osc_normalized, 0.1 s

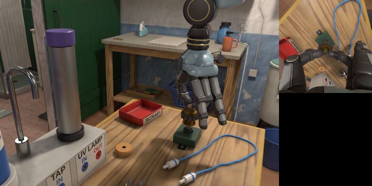R 699 -2 119, 0 0 -100, -100 1 0, 15, tips 0 -21 158, 30 102 174, 0 18 160, -30 97 175. Camera 165 416 429, 84 -39 -38, -41 -91 2

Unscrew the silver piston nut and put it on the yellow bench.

[0.002, 0.002, -0.001, 0.002, 0.007, -0.278, 0.68, 0.000, 0.000, 0.000, 0.000, 0.017, -0.013, 0.000, 0.000, 0.000, 0.000, 0.031, -0.020]
